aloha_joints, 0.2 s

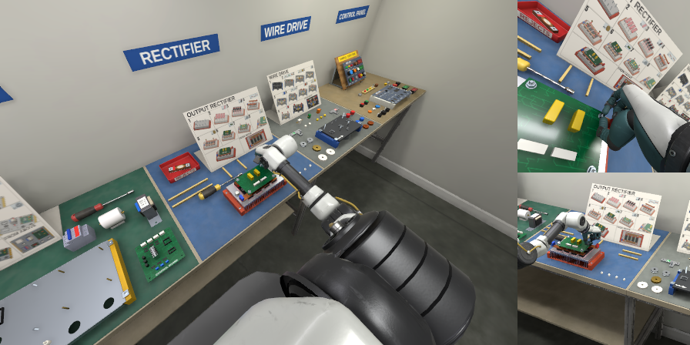R joints 8 36 93 29 -59 11, 504 -451 82, 9 -1 -100, 99 -13 9, 0, tips 17 36 106, 19 56 107, 6 44 63, -10 42 57, -22 41 52. Torso joints 447. Base. Head -40 48. Camera 52 -57 699, 51 -43 -74, -64 -77 0
[0.145, 0.630, 1.623, 0.506, -1.032, 0.187, 0.00, 0.017, 0.036, 0.106, 0.019, 0.056, 0.107, 0.006, 0.044, 0.063, -0.010, 0.042, 0.057, -0.022, 0.041, 0.052, 0.447, 0.000, 0.000, 0.000, -0.696, 0.835]

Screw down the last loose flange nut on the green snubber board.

[0.185, 0.472, 1.609, 0.076, -1.171, 0.593, 0.00, 0.020, 0.047, 0.100, 0.021, 0.045, 0.101, 0.006, 0.045, 0.062, -0.011, 0.042, 0.057, -0.021, 0.041, 0.052, 0.447, 0.000, 0.000, 0.000, -0.697, 0.835]
